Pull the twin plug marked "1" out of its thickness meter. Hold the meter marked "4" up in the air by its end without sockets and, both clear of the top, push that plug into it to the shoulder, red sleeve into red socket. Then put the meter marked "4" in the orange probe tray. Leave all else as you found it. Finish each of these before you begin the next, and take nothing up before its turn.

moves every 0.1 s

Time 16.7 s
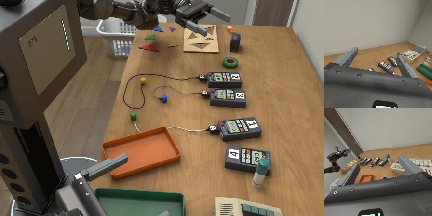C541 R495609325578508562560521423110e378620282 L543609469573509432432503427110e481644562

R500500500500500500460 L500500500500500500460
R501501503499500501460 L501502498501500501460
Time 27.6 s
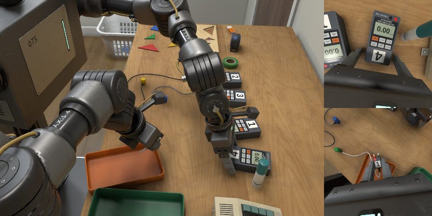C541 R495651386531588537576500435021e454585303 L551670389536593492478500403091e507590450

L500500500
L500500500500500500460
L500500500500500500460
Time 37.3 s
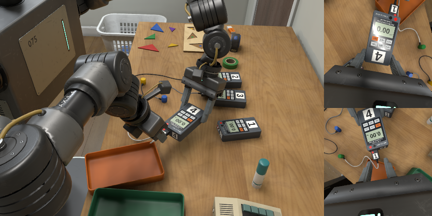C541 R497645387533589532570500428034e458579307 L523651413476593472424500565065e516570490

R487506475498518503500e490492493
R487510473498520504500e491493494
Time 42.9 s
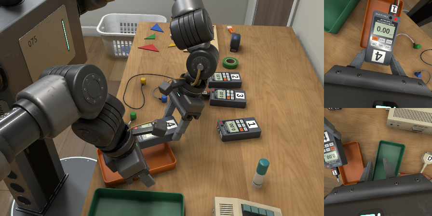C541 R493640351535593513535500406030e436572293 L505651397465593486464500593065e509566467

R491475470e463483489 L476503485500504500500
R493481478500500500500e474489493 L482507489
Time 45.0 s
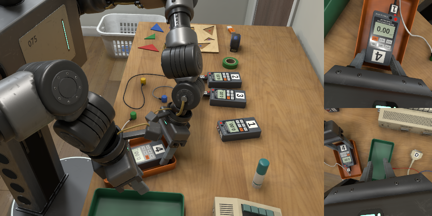C541 R491634343535593513535500406030e425568290 L498669392465593487465500594065e510579459

hold
hold
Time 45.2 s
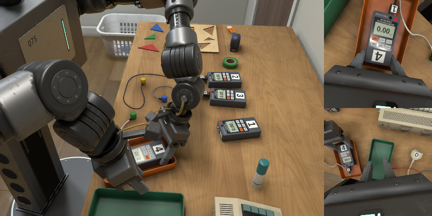C541 R491634343535593513535500406030e425568290 L498669392465593487465500594065e510579459

L500499500
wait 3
L500500500500500500513
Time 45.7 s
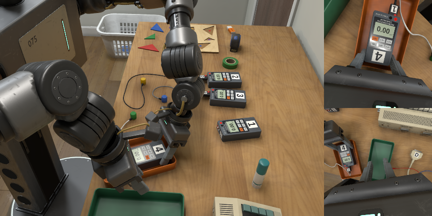C541 R491634343535593513535500406030e425568290 L498669392465593487465500594065e510579459

hold
hold
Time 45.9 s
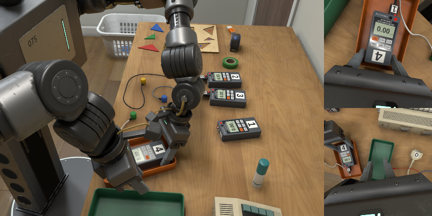C541 R491634343535593513535500406030e425568290 L498669391465593487465500594078e510579459

hold
L500499501
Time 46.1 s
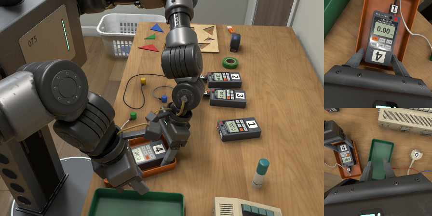C541 R491634343535593513535500406030e425568290 L498669391465593487465500594078e510579459

L501496501
L503491502
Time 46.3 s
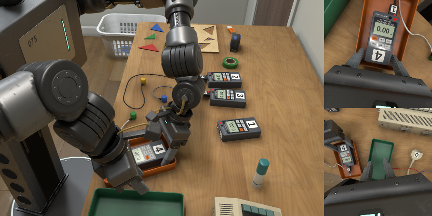C541 R491634343535593513535500406030e425568290 L498668392465593487465500594078e510578460

L506484503
L509476504
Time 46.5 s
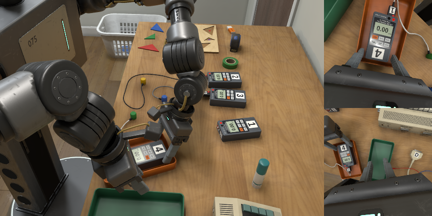C541 R491634343535593513535500406030e425568290 L500664392465593487465500594078e510576460

L512469504
L513464505
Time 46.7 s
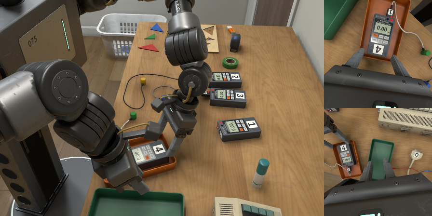C541 R491634343535593513535500406030e425568290 L502660393465593487465500594078e509572462

L515461506
L513464505
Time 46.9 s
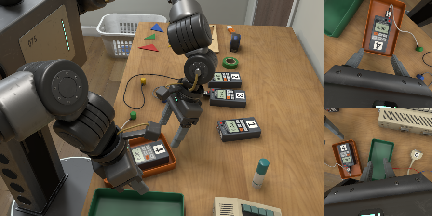C541 R491634343535593513535500406030e425568290 L505650394465593487465500594078e508567463

L510473504
L506484503
